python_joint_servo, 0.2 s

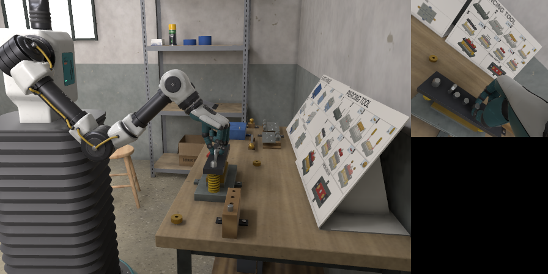R joints 37 1 98 -4 -93 6, 589 -255 112, 4 -1 -100, 99 -15 4, 1, tips 15 35 124, 16 59 125, 7 44 66, -10 41 59, -21 41 53. Torso joints 333. Base. Camera 572 -1125 411, -2 96 -28, 100 2 -1
arm.servo_j([0.646, 0.023, 1.712, -0.073, -1.628, 0.109])
arm.gripper.move(0.001)
arm.move_thumb(0.015, 0.035, 0.124)
arm.move_index(0.016, 0.059, 0.125)
arm.move_middle(0.007, 0.044, 0.066)
arm.move_ring(-0.010, 0.041, 0.059)
arm.move_little(-0.021, 0.041, 0.053)
torso.move(0.333)
base.move(0.000, 0.000, 0.000)

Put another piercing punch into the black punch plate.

arm.servo_j([0.646, 0.014, 1.714, -0.082, -1.630, 0.107])
arm.gripper.move(0.000)
arm.move_thumb(0.015, 0.039, 0.123)
arm.move_index(0.016, 0.055, 0.124)
arm.move_middle(0.007, 0.044, 0.067)
arm.move_ring(-0.010, 0.042, 0.060)
arm.move_little(-0.021, 0.041, 0.054)
